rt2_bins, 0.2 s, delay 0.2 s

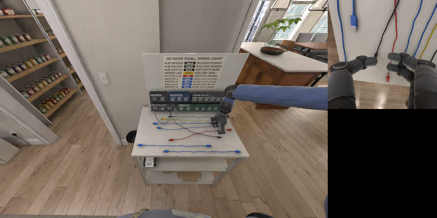R 690 -439 87, 1 -8 -100, 100 10 0, 22, tips 0 -23 159, 15 22 160, -15 22 160. Base. Head 0 42. Camera 141 -8 813, 74 0 -67, 0 -100 -1

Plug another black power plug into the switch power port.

0 121 114 119 127 128 116 216 128 128 128 128 128 128 128 128 128 128 128 128 128 128
